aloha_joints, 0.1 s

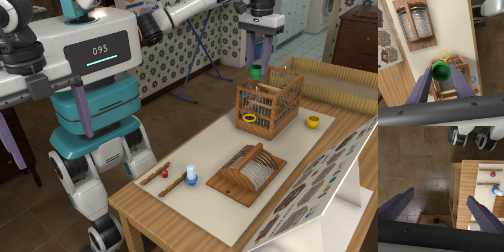R joints 121 51 -92 99 114 -108 52, 420 -260 319, 0 0 -100, 0 100 0, 128. L joints 134 61 -116 93 111 -101 121, 439 372 288, 0 -1 -100, -100 -3 0, 44. Torso joints 344. Base. Camera 968 -373 670, -64 54 -55, 67 74 -5
[2.337, 1.064, -2.029, 1.626, 1.946, -1.771, 2.119, 0.34, 2.117, 0.893, -1.613, 1.733, 1.985, -1.886, 0.901, 1.00, 0.344, 0.000, 0.000, 0.000]

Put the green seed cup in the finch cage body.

[2.390, 1.145, -2.070, 1.546, 1.886, -1.841, 1.988, 0.30, 2.115, 0.894, -1.614, 1.738, 1.982, -1.883, 0.902, 1.00, 0.346, 0.000, 0.000, 0.000]
